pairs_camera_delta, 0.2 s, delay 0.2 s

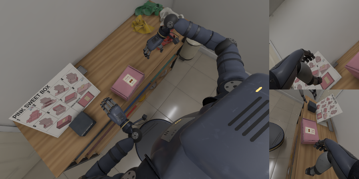R 132 -235 822, 18 30 94, -91 40 5, 80, tips 15 -1 124, 21 94 125, 4 95 126, -13 95 122, -27 92 108. L -139 88 719, -60 -29 74, 34 75 57, 70, tips 15 -4 125, 21 -90 125, 4 -90 125, -13 -90 122, -28 -91 109. Base. Camera 1749, -4 -36 -93

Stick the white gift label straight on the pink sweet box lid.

done
